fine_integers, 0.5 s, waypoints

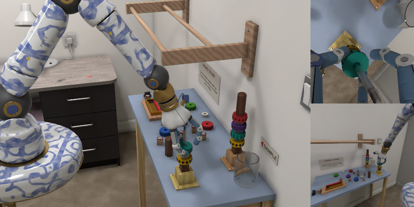R 569 64 146, 39 1 -92, 50 -84 20, 45, tips 0 -33 146, 20 12 144, -29 18 147. Base. Camera 492 -912 799, -2 89 -46, 100 2 -1
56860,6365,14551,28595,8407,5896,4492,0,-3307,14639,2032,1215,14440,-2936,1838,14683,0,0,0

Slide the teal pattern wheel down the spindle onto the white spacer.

56868,6372,14027,28794,7887,5787,2967,0,-2614,14457,2023,1217,14445,-2331,867,14439,-3,-8,0
